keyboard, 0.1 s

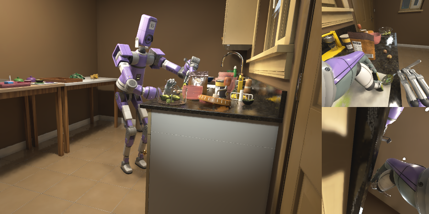R 108 136 1650, 16 -18 -97, 33 -92 22, 0, tips 16 40 124, 22 53 125, 4 53 124, -12 48 121. L 202 115 1665, -47 88 -11, -24 -1 97, 15, tips 15 -25 124, 15 -68 125, 6 -43 74, -10 -40 66. Base. Camera 1099, 1 19 98, 100 -4 0

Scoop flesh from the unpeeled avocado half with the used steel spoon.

L> a1 x1
